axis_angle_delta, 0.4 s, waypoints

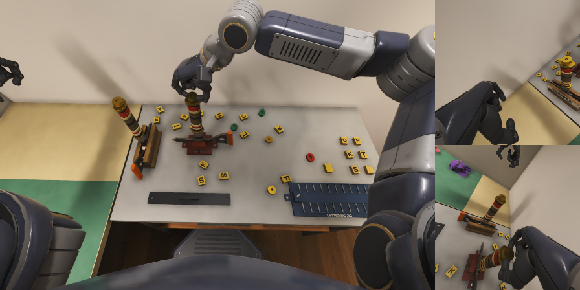R 469 76 1019, -1 -1 -100, 37 93 -1, 11, tips 18 28 106, 18 65 108, 6 45 63, -10 42 56, -21 41 51. L 419 499 1079, -1 -9 -100, -98 18 0, 26, tips 16 -19 107, 16 -75 108, 6 -44 74, -10 -40 66, -21 -39 59. Base. Head 1 60. Camera 100 3 1404, 50 1 -87, 2 -100 0

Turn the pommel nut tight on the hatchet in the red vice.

right position: -0.1 -0.2 -0.1; rotation: 0.00 -0.01 -1.00 37.6; gripper: 0.0; thumb: 0.0 0.4 -0.1; index: 0.1 -0.6 -0.2; middle: 0.0 0.0 -0.1; ring: 0.0 0.1 -0.1; little: 0.0 0.0 0.0
left position: 0.0 0.0 0.0; gripper: 2.5; thumb: 0.0 0.0 0.1; index: 0.0 0.0 0.0; middle: 0.0 0.0 0.0; ring: 0.0 0.0 0.0; little: 0.0 0.0 0.0
base: 0.0 0.0 0.0
